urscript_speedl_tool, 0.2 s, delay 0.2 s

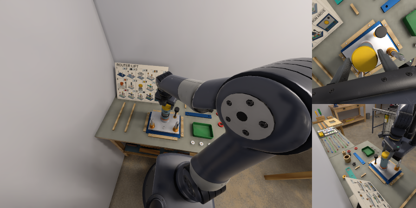R 64 506 385, 11 98 18, 87 0 -48, 65. Base. Head 9 52. Camera 707, 0 79 62, 100 0 0

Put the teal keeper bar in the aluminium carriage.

speedl(in_tool([0.004, 0.004, 0.002, 0.00, 0.00, 0.00]), a=5)
rq_move(92)
set_base([0.000, 0.000, 0.00])
set_head([0.00, 0.00])
